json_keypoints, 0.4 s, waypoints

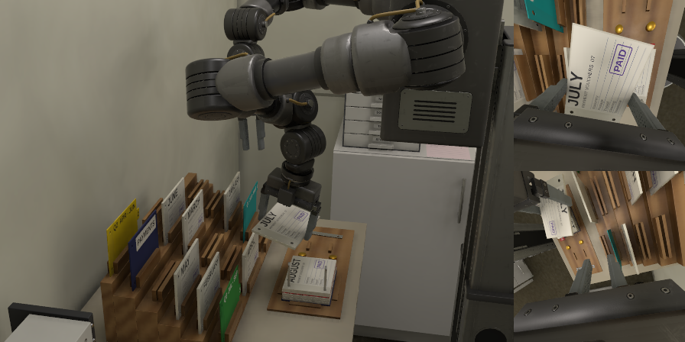R 441 -165 281, -13 18 -98, 98 -12 -15, 28. L 331 -5 158, 19 -12 -98, -95 21 -21, 104. Base. Camera 101 1290 830, 21 -90 -38, -98 -22 0
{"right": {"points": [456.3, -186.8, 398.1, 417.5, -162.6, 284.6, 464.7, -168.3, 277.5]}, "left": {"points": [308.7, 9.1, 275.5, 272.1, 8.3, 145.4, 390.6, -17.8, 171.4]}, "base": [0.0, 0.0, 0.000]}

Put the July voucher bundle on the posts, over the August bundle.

{"right": {"points": [401.3, -213.4, 377.5, 393.5, -207.7, 255.5, 440.4, -198.9, 262.5]}, "left": {"points": [270.1, -10.5, 235.6, 212.2, -11.8, 115.5, 328.2, -10.0, 115.6]}}
